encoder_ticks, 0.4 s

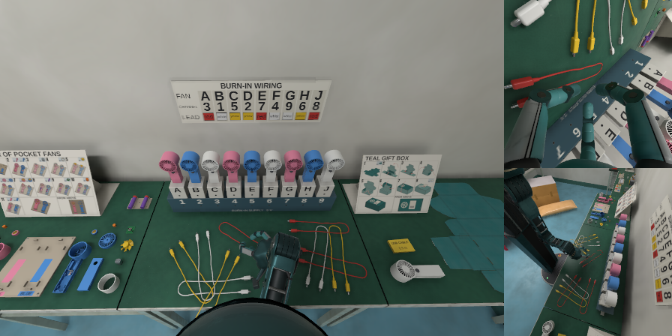R joints 19 -3 118 12 -110 -54, 433 8 85, 58 52 -63, 51 37 78, 29, tips 0 -23 152, 20 11 152, -20 11 152. Torso joints 716. Base. Head 0 46. Camera 110 0 813, 70 0 -72, 0 -100 0
2260,2013,3385,2182,791,1439,29,0,-23,152,20,11,152,-20,11,152,716,0,0,2048,2049,2569

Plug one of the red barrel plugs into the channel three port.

2217,2095,3311,2049,787,1139,29,0,-23,152,20,11,152,-20,11,152,716,0,0,2048,2049,2569
